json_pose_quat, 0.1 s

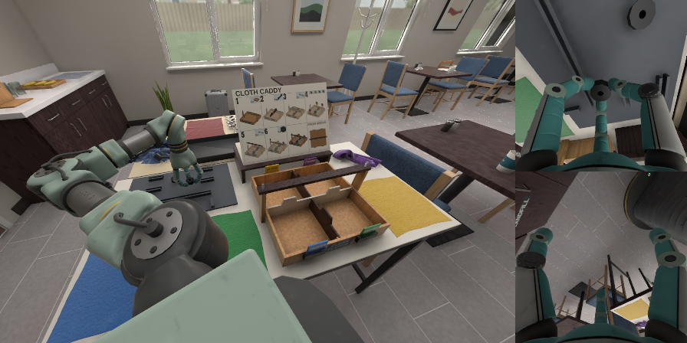R 335 -406 241, 0 0 -100, 0 100 0, 142, tips 0 -82 147, 71 41 147, -71 41 147. L 108 653 63, 0 0 -100, 4 100 0, 24, tips 0 20 145, 18 -10 145, -17 -10 145. Base. Head 58 40. Camera 67 73 543, 40 65 -64, 85 -53 0
{"right": {"position": [0.335, -0.406, 0.241], "rotation": [0.001, 0.000, -1.000, 0.000], "gripper": 0.142, "thumb": [0.000, -0.082, 0.147], "index": [0.071, 0.041, 0.147], "middle": [-0.071, 0.041, 0.147]}, "left": {"position": [0.108, 0.653, 0.063], "rotation": [0.002, -0.021, -1.000, 0.001], "gripper": 0.024, "thumb": [0.000, 0.020, 0.145], "index": [0.018, -0.010, 0.145], "middle": [-0.017, -0.010, 0.145]}, "base": [0.000, 0.000, 0.000], "head": [1.012, 0.699]}

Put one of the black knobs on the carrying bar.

{"right": {"rotation": [0.001, 0.000, -1.000, -0.001]}, "left": {"position": [0.129, 0.642, 0.072], "rotation": [0.003, 0.010, -1.000, 0.002], "gripper": 0.009, "thumb": [0.000, 0.005, 0.138], "index": [-0.003, 0.002, 0.133], "middle": [0.004, 0.002, 0.132]}}
